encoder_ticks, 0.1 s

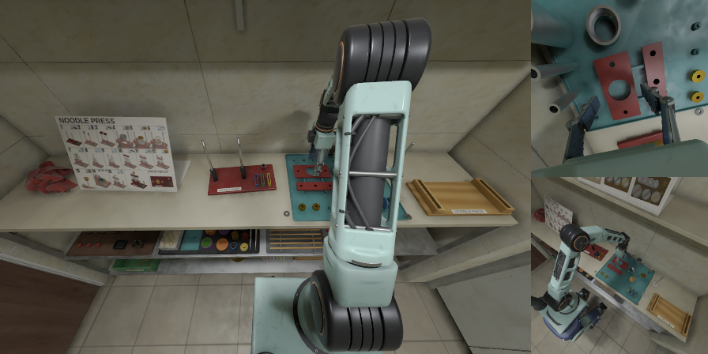R joints -2 35 -12 94 9 53 74, 552 -65 66, -1 0 -100, -100 -4 1, 90. Torso joints 283. Base. Camera -2 136 616, 65 1 -76, 2 -100 0
2029,2446,1910,3114,2149,2648,2890,90,283,0,0,2048

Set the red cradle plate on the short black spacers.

2030,2456,1912,3118,2151,2634,2889,90,283,0,0,2048
